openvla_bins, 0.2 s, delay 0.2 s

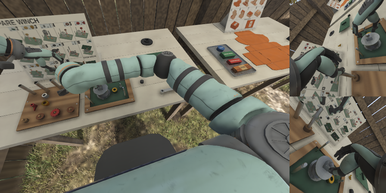R -238 -66 480, 1 40 92, -27 -88 38, 34, tips 12 15 104, 21 62 105, 6 62 105. L -399 -128 444, -3 50 87, -60 69 -42, 17, tips 14 -26 103, 20 -56 104, 5 -56 104. Base. Camera 500, 4 -50 -87

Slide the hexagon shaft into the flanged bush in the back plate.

137 121 129 127 119 115 117 128 128 128 128 128 128 128 128 128 123 126 129 129 116 106 82 128 128 128 128 128 128 128 128 128 128 128 128
